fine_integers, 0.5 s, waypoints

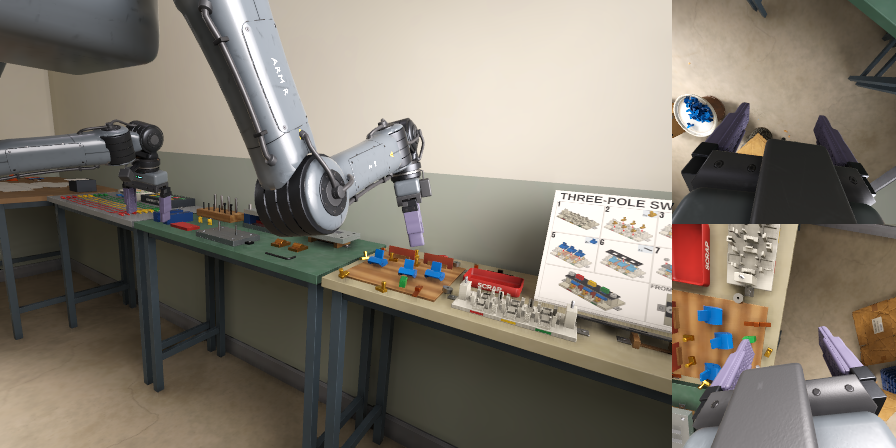R 524 -335 165, 12 -24 -96, -94 -35 -3, 94. L 314 358 140, 10 20 -97, 38 -91 -15, 94. Base. Camera -191 -591 334, 82 53 -21, 55 -83 5
52412,-33458,16456,24506,-17084,3576,9400,31396,35781,14024,-28972,-5617,-2093,9400,0,0,0

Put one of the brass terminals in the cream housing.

51100,-30061,14229,19781,-24155,741,9400,31394,35775,14023,-28976,-5618,-2090,9400,0,0,0
